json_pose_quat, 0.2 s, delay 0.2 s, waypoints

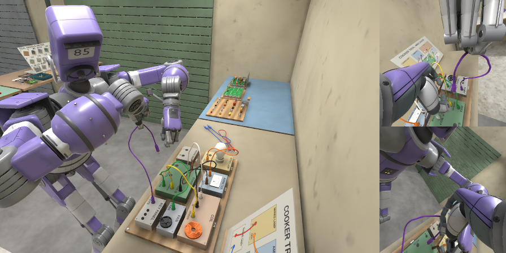R 365 -26 319, 5 28 -96, -47 85 23, 0, tips 18 39 107, 20 52 108, 7 45 63, -10 43 57. L 429 10 230, -18 -17 -97, -63 77 -2, 14, tips 18 -27 106, 17 -67 108, 6 -44 74, -10 -41 66. Base. Camera 744 -580 694, -30 81 -50, 94 35 1
{"right": {"position": [0.365, -0.026, 0.319], "rotation": [0.056, -0.238, 0.961, 0.132], "gripper": 0.000, "thumb": [0.018, 0.039, 0.107], "index": [0.020, 0.052, 0.108], "middle": [0.007, 0.045, 0.063], "ring": [-0.010, 0.043, 0.057]}, "left": {"position": [0.429, 0.010, 0.230], "rotation": [0.115, 0.333, -0.935, 0.050], "gripper": 0.014, "thumb": [0.018, -0.027, 0.106], "index": [0.017, -0.067, 0.108], "middle": [0.006, -0.044, 0.074], "ring": [-0.010, -0.041, 0.066]}, "base": [0.000, 0.000, 0.000]}

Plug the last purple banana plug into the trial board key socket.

{"right": {"thumb": [0.019, 0.046, 0.103], "index": [0.021, 0.046, 0.104], "middle": [0.007, 0.044, 0.063], "ring": [-0.010, 0.042, 0.056]}, "left": {"position": [0.408, -0.015, 0.228], "rotation": [0.092, 0.296, -0.950, 0.038], "thumb": [0.017, -0.026, 0.106], "index": [0.018, -0.068, 0.108], "middle": [0.006, -0.043, 0.073], "ring": [-0.010, -0.040, 0.066]}}
